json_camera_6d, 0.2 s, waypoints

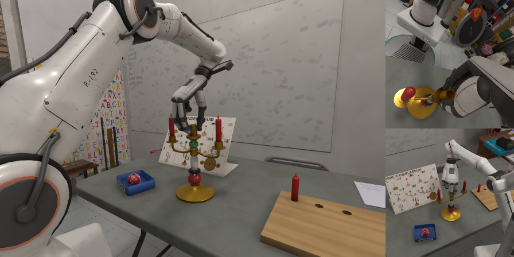R 0 -4 729, 12 96 26, -87 23 -43, 24, tips 21 41 177, 34 87 179, 8 86 177, -14 61 80, -31 59 72. Base. Camera 378, -3 -99 -16
{"arm": {"position": [0.000, -0.004, 0.729], "rotation": [0.470, 0.176, -0.865, -0.874, 0.231, -0.428], "gripper": 0.024, "thumb": [0.021, 0.041, 0.177], "index": [0.034, 0.087, 0.179], "middle": [0.008, 0.086, 0.177], "ring": [-0.014, 0.061, 0.080], "little": [-0.031, 0.059, 0.072]}, "base": [0.000, 0.000, 0.000]}

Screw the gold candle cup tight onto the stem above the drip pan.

{"arm": {"position": [0.001, -0.004, 0.730], "rotation": [0.572, 0.161, -0.804, -0.812, 0.250, -0.528], "gripper": 0.026, "thumb": [0.021, 0.040, 0.177], "index": [0.034, 0.089, 0.179], "middle": [0.008, 0.088, 0.177], "ring": [-0.015, 0.061, 0.080], "little": [-0.030, 0.059, 0.073]}, "base": [0.000, 0.000, 0.000]}
